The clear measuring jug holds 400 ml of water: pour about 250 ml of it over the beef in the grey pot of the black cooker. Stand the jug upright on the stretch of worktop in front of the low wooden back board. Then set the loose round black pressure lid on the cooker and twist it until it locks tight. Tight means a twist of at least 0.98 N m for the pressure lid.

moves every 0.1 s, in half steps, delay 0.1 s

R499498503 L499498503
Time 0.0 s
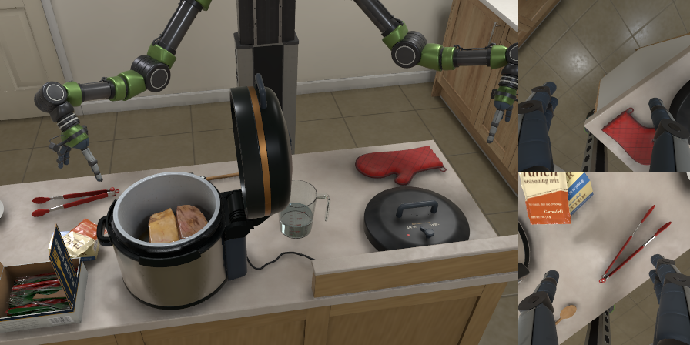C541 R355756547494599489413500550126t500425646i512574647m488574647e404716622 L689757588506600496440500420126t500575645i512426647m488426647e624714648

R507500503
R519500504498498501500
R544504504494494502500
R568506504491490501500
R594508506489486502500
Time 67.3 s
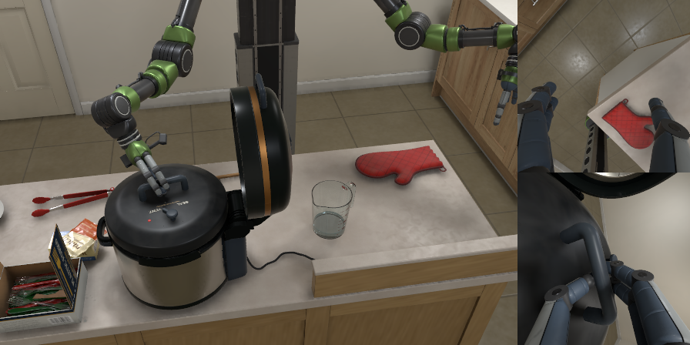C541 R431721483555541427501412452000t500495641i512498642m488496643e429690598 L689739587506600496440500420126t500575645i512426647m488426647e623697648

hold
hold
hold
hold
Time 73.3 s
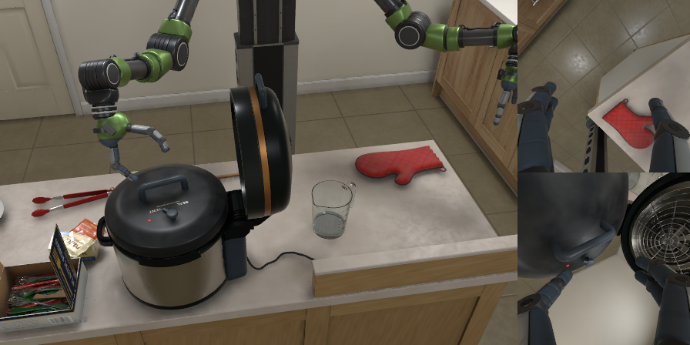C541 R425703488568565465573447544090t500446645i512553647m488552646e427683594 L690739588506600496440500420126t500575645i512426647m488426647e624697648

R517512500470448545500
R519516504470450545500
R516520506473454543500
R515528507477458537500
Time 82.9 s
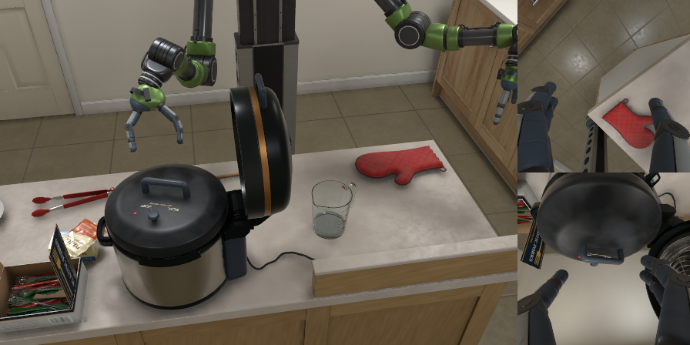C541 R426705511519569431597499526103t500439645i512560647m488560646e445716624 L689739588505600496440500420126t500575645i512426647m488426647e623697648

hold
hold
hold
hold
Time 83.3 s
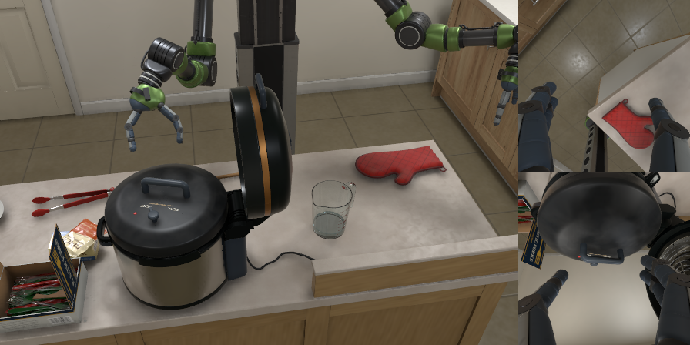C541 R426705511519569431597499526103t500439645i512560647m488560646e445716624 L690739587505600496440500420126t500575645i512426647m488426647e623697648

R497502502
hold
R496502501
hold
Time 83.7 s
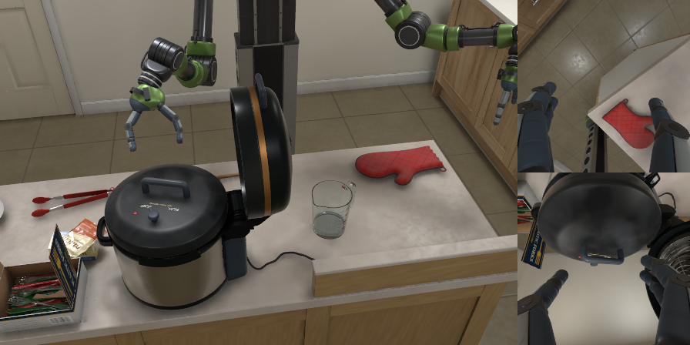C541 R426705511519569431597499526103t500439645i512560647m488560646e445716624 L690739588505600496440500420126t500575645i512426647m488426647e623697648

hold
hold
hold
hold
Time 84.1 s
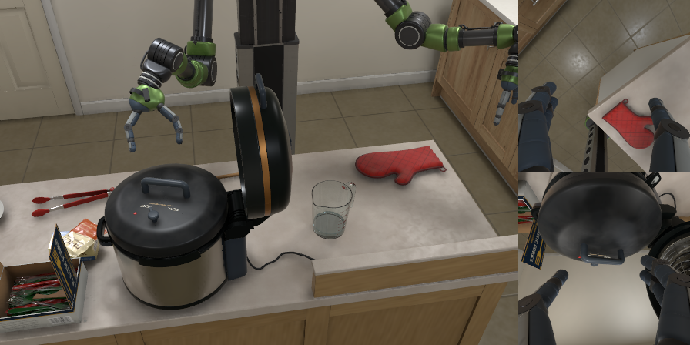C541 R426705511519569431597499526103t500439645i512560647m488560646e445716624 L690739588505600496440500420126t500575645i512426647m488426647e623697648

hold
hold
hold
hold
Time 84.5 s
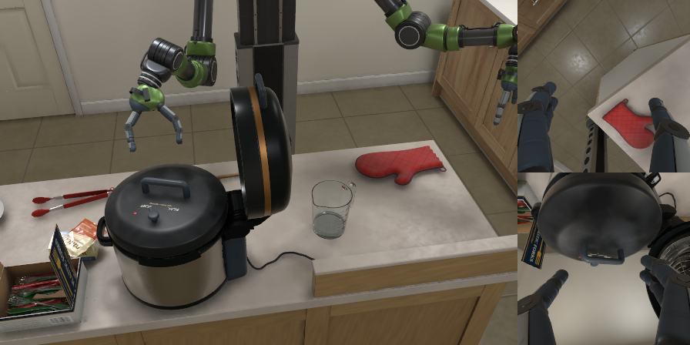C541 R426705511519569431597499526103t500439645i512560647m488560646e445716624 L690739588505600496440500420126t500575645i512426647m488426647e623697648

hold
hold
hold
hold
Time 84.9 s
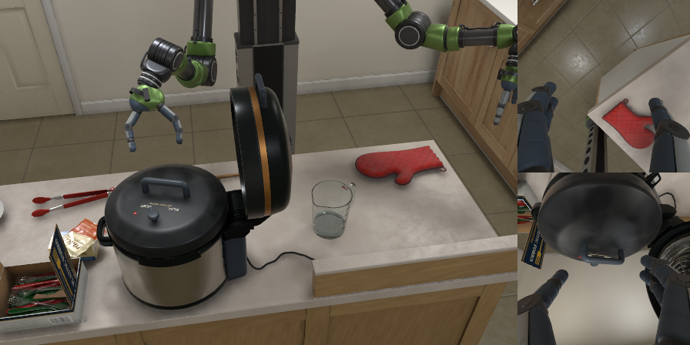C541 R426705511519569431597499526103t500439645i512560647m488560646e445716624 L690739588505600496440500420126t500575645i512426647m488426647e623697648

hold
hold
hold
hold
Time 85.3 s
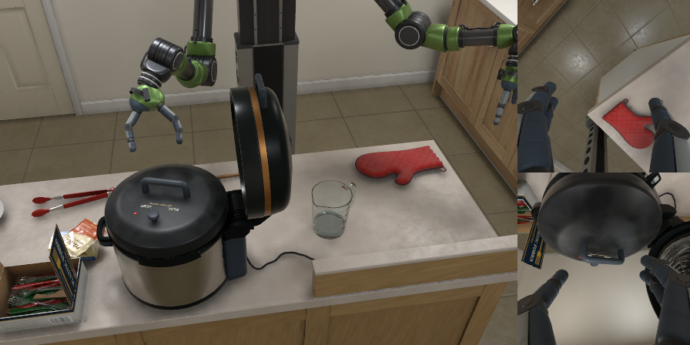C541 R426705511519569431597499526103t500439645i512560647m488560646e445716624 L690739588505600496440500420126t500575645i512426647m488426647e623697648

hold
hold
hold
hold
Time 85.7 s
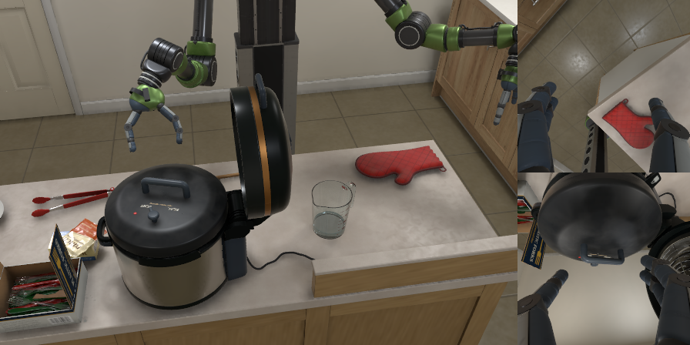C541 R426705511519569431597499526103t500439645i512560647m488560646e445716624 L690739588505600496440500420126t500575645i512426647m488426647e623697648

hold
hold
hold
hold
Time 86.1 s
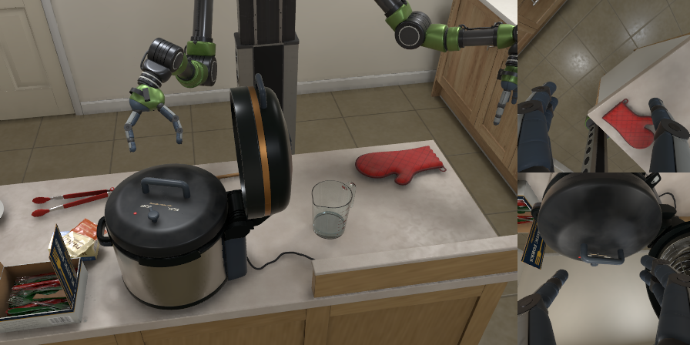C541 R426705511519569431597499526103t500439645i512560647m488560646e445716624 L690739588505600496440500420126t500575645i512426647m488426647e623697648

hold
hold
hold
hold
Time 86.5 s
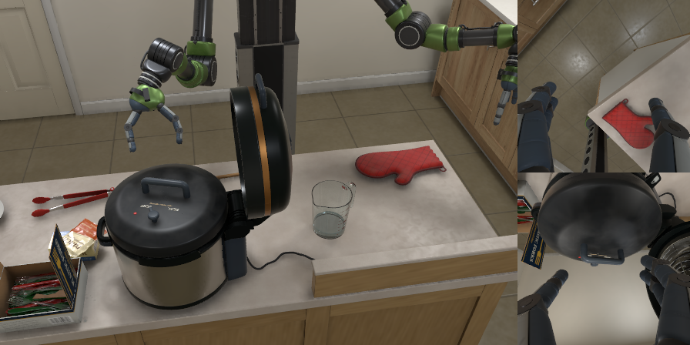C541 R426705511519569431597499526103t500439645i512560647m488560646e445716624 L690739588505600496440500420126t500575645i512426647m488426647e623697648

hold
hold
hold
hold
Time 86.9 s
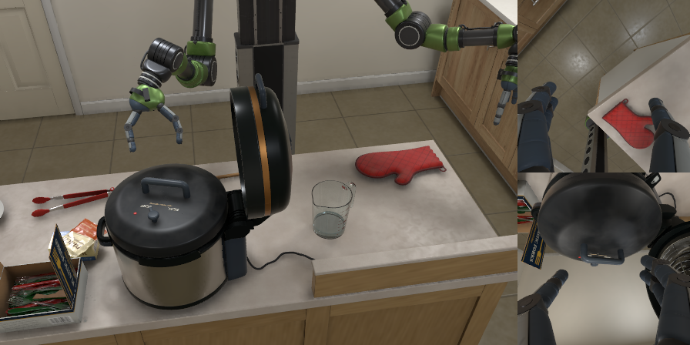C541 R426705511519569431597499526103t500439645i512560647m488560646e445716624 L690739588505600496440500420126t500575645i512426647m488426647e623697648

hold
hold
hold
hold
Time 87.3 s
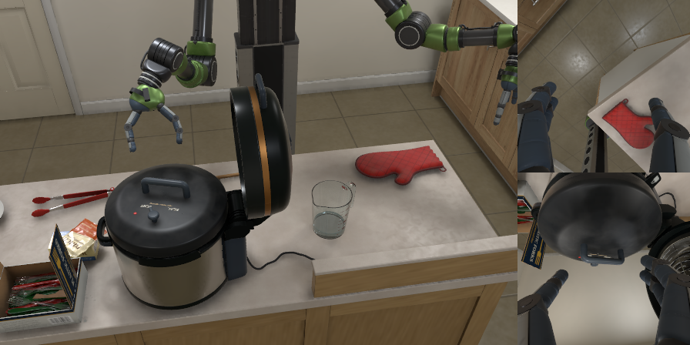C541 R426705511519569431597499526103t500439645i512560647m488560646e445716624 L690739588505600496440500420126t500575645i512426647m488426647e623697648

hold
hold
hold
hold
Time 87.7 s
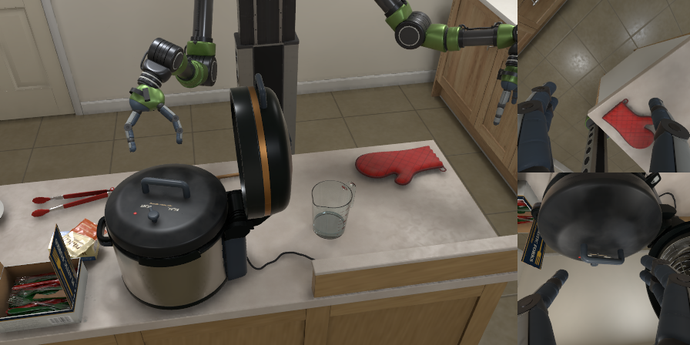C541 R426705511519569431597499526103t500439645i512560647m488560646e445716624 L690739588505600496440500420126t500575645i512426647m488426647e623697648

hold
hold
